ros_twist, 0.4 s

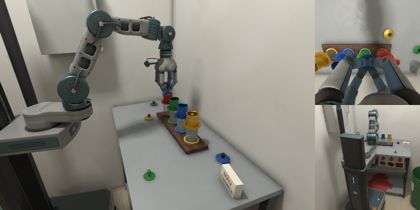R 630 77 221, 0 0 -100, 59 81 0, 7, tips 0 -12 157, 13 0 158, 0 14 157, -13 0 158. Camera 453 -749 486, 14 91 -39, 99 -17 -3

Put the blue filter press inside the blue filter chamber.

twist: {linear: {x: 0.104, y: -0.190, z: 0.018}, angular: {x: 0.00, y: 0.00, z: 0.00}}
gripper: {position: 0.000}
thumb: {thumb_x: 0.000, thumb_y: 0.000, thumb_z: 0.000}
index: {index_x: 0.000, index_y: 0.000, index_z: 0.000}
middle: {middle_x: 0.000, middle_y: 0.000, middle_z: 0.000}
ring: {ring_x: 0.000, ring_y: 0.000, ring_z: 0.000}
